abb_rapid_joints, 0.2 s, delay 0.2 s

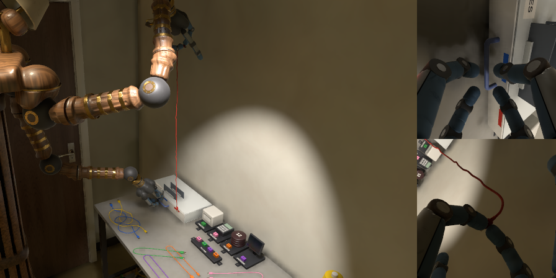R joints 48 102 -37 96 89 -107 49, 697 -261 1040, 57 25 -78, 81 -6 58, 4, tips 0 -11 163, 116 0 177, 0 12 163, -116 0 177. L joints -25 10 4 74 -18 -49 -105, 742 41 70, 61 0 -79, 55 71 43, 36, tips 0 28 179, 28 0 179, 0 -28 179, -28 0 179. Torso joints 676. Base. Camera -198 -1619 1277, 57 72 -38, 80 -60 6
T_ROB_R: MoveAbsJ [47.8,101.6,-36.5,95.6,89.2,-107.0,49.4], vmax, fine, tool0;
T_ROB_R: g_MoveTo 4.1;
T_ROB_R: Set_thumb [0.0,-11.3,163.3];
T_ROB_R: Set_index [115.6,0.0,176.9];
T_ROB_R: Set_middle [0.0,12.4,163.5];
T_ROB_R: Set_ring [-115.6,0.1,176.9];
T_ROB_L: MoveAbsJ [-25.3,9.9,3.6,74.2,-18.4,-49.3,-105.3], vmax, fine, tool0;
T_ROB_L: g_MoveTo 36.3;
T_ROB_L: Set_thumb [0.0,27.9,179.0];
T_ROB_L: Set_index [27.8,0.1,178.9];
T_ROB_L: Set_middle [0.0,-28.0,178.9];
T_ROB_L: Set_ring [-28.0,0.1,178.9];
Set_torso [675.9];
Set_base [0.0,0.0,0.0];

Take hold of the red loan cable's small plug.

T_ROB_R: MoveAbsJ [47.8,101.5,-36.4,95.8,89.1,-106.9,49.5], vmax, fine, tool0;
T_ROB_R: g_MoveTo 0.0;
T_ROB_R: Set_thumb [0.0,-3.4,157.3];
T_ROB_R: Set_index [115.3,0.0,177.0];
T_ROB_R: Set_middle [0.0,-0.4,154.2];
T_ROB_R: Set_ring [-115.5,0.1,176.9];
T_ROB_L: MoveAbsJ [-25.3,9.8,3.6,74.3,-18.5,-49.3,-105.2], vmax, fine, tool0;
T_ROB_L: g_MoveTo 36.4;
T_ROB_L: Set_thumb [0.0,27.7,179.5];
T_ROB_L: Set_index [27.6,0.1,179.3];
T_ROB_L: Set_middle [0.0,-27.6,179.3];
T_ROB_L: Set_ring [-27.7,0.1,179.2];
Set_base [0.1,0.0,0.0];
